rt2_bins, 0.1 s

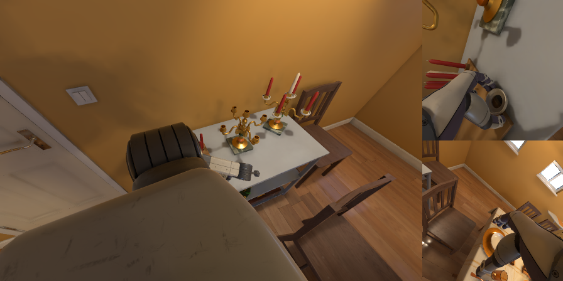R 487 -364 1315, 1 1 -100, 100 3 2, 96, tips 15 -12 123, 21 106 124, 4 106 125, -13 107 122, -28 104 102. L 301 409 804, -41 1 -91, -24 -97 10, 63, tips 15 -7 124, 24 -85 125, 6 -86 125, -10 -40 66, -22 -39 60. Base. Head 66 50. Camera 81 71 1600, 26 59 -77, 92 -40 0

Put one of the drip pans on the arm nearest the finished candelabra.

0 128 128 128 128 128 128 0 128 128 128 128 128 128 128 128 128 128 128 128 128 128 128 128 128 128 128 128 128 109 128 126 128 128 131 128 128 130 128 128 128 128 128 128 128 128 128 128 128 128
